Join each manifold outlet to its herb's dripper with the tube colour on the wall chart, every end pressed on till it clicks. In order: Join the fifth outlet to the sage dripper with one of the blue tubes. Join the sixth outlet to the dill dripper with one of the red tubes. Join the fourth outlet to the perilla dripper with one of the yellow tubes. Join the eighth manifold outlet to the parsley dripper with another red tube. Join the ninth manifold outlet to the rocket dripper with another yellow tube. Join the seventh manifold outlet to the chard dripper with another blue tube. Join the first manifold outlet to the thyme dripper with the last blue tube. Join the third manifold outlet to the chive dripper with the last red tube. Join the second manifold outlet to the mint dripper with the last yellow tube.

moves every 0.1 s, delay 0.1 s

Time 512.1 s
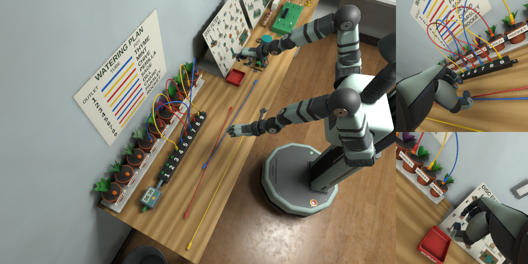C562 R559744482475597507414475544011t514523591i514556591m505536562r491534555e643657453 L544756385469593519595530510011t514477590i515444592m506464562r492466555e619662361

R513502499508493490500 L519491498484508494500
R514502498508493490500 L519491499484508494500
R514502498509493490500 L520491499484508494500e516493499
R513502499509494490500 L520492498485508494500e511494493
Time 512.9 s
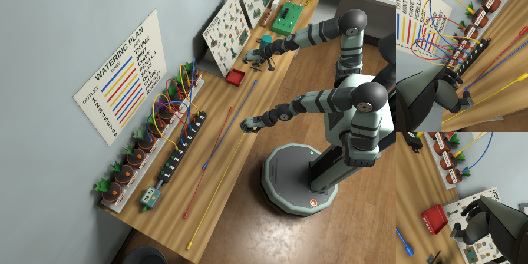C562 R570746482500596528403493523011t514523591i514556591m505536562r491534555e646656445 L560749383486597480597509477011t514477590i515444592m506464562r492466555e633655360

R507501499504497495500 L512495499491504497500e500499495
R505501499503498496500 L508497499494503497500e499500497
R503500499 L504498500e498500498
L502499500
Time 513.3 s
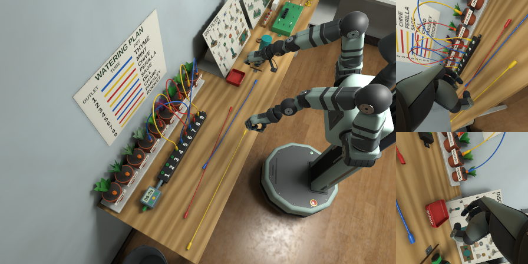C562 R573747482506594533402500518011t514523591i514556591m505536562r491534555e646656442 L565747382489594468595501470011t514477590i515444592m506464562r492466555e634654357

hold
hold
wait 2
L500500500
hold
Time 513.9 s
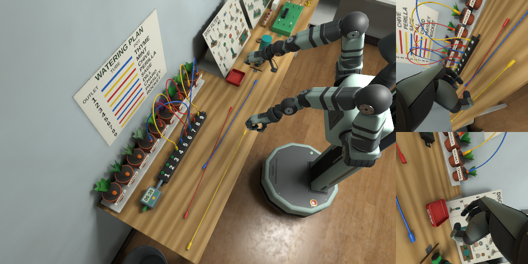C562 R573747482506594534402500518011t514523591i514556591m505536562r491534555e646656442 L565747382490594468595500470011t514477590i515444592m506464562r492466555e634654357

hold
hold
B498503498
B494511491
L502499499 B488522481
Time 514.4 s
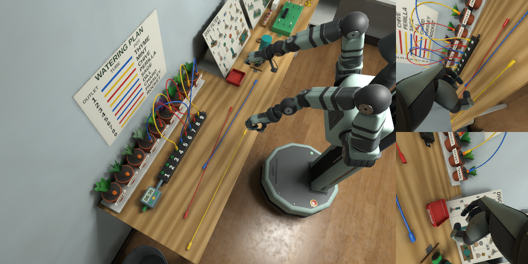C562 R573747482507594533402500519011t514523591i514556591m505536562r491534555e646656442 L565747382490594467595500469011t514477590i515444592m506464562r492466555e634654357

B481534471
B476544464
B472552458
B470556454
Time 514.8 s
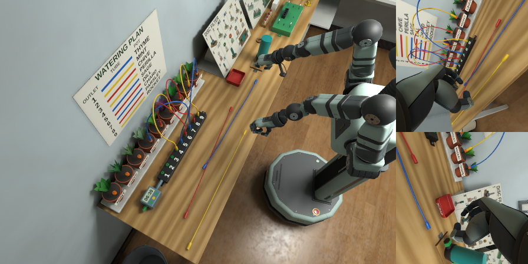C562 R587747475509594533404500527011t514523591i514556591m505536562r491534555e655656430 L570747376487594469592500461011t514477590i515444592m506464562r492466555e636654347

B470557453
B471555454
B474551458
B477543464
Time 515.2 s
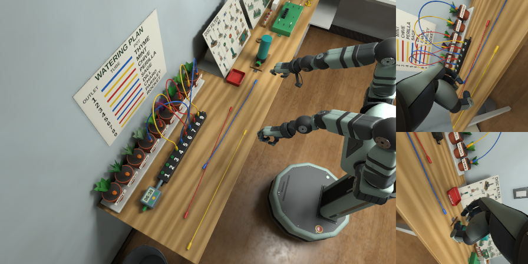C562 R606747462514594532408500540011t514523591i514556591m505536562r491534555e667656409 L576747366483594471586500449011t514477590i515444592m506464562r492466555e638654329

B482534472
B488521482
B494510492
hold
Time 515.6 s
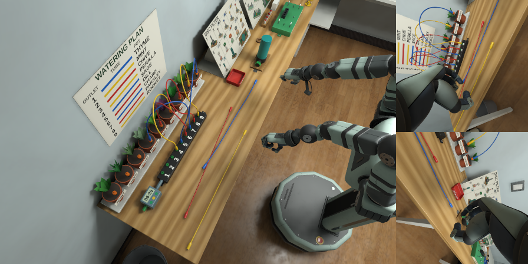C562 R615746453516594531412500547011t514523591i514556591m505536562r491534555e673656394 L579747360481594473582500443011t514477590i515444592m506464562r492466555e637654317

hold
hold
hold
hold
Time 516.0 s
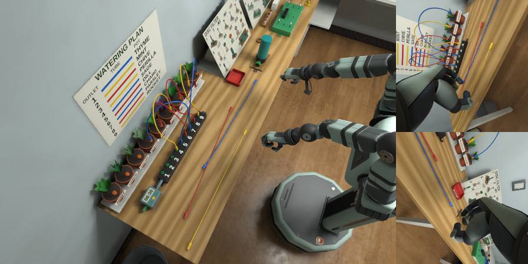C562 R616747454516594530412500547011t514523591i514556591m505536562r491534555e674656394 L579747361481594472582500443011t514477590i515444592m506464562r492466555e637654316

hold
hold
hold
R499502502 L495502498
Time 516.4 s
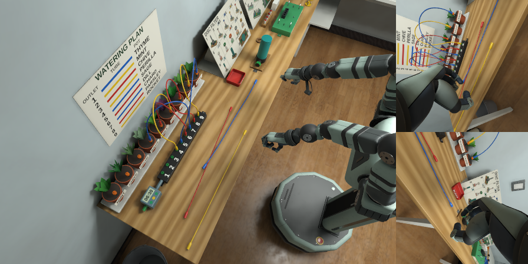C562 R616747454516594530411500547011t514523591i514556591m505536562r491534555e674656394 L579747361481594472582500443011t514477590i515444592m506464562r492466555e637654316

R497504504 L488505495
R493507508 L478509493
R490510511 L470512491
R488514515 L462515489
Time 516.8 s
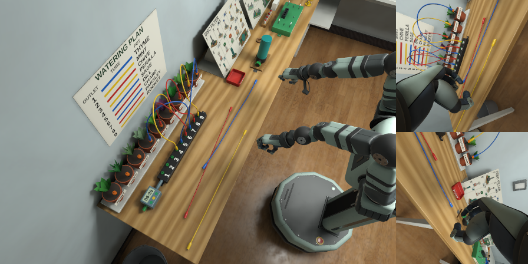C562 R614749456516594530412500547011t514523591i514556591m505536562r491534555e671657396 L572750359481594472582500443011t514477590i515444592m506464562r492466555e633655316

R486516517 L458517487
R485518520 L455518487
R483519522 L454518486
R482520522 L454518486
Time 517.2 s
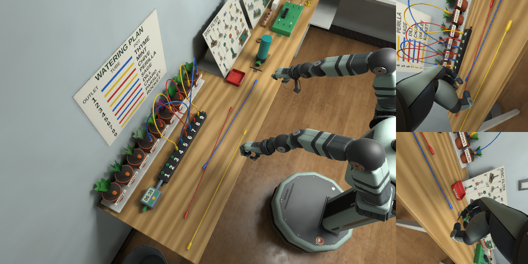C562 R607757464516594530412500547011t514523591i514556591m505536562r491534555e664662403 L554757354481594472582500443011t514477590i515444592m506464562r492466555e620661316

R482521523 L454518486
R482521523500499501500 L455519487
R482521523 L455519487500500501500
R482520523 L454518487
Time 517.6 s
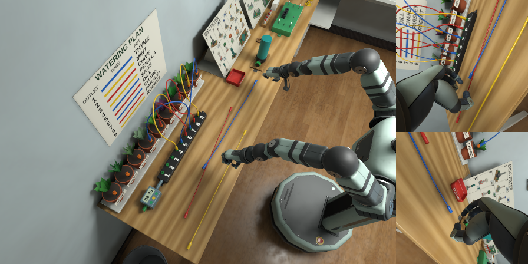C562 R599766474516594530411500546011t514523591i514556591m505536562r491534555e656671413 L535766349481594472582499443011t514477590i515444592m506464562r492466555e607671314

R483520522 L454518487
R484519521 L455518486
R486517519 L456518486
R488514516 L461515488
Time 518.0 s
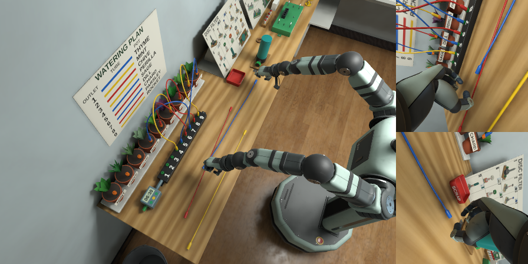C562 R592774483516594530411500546011t514523591i514556591m505536562r491534555e650682421 L515774343481594472582500443011t514477590i515444592m506464562r492466555e596683314

R490511512 L467513490500499501500
R493508509 L476509493
R496505507 L485506495
R499502504 L493502497
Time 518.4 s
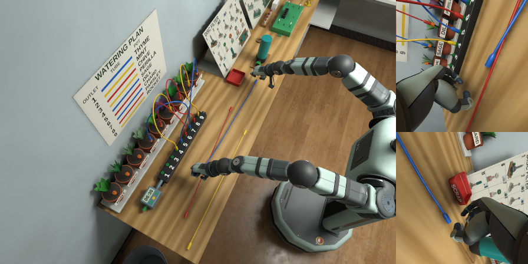C562 R587779488516594530411500546011t514523591i514556591m505536562r491534555e647691425 L502779340481594472583500444011t514477590i515444592m506464562r492466555e589696314

hold
R501499499
hold
hold
hold
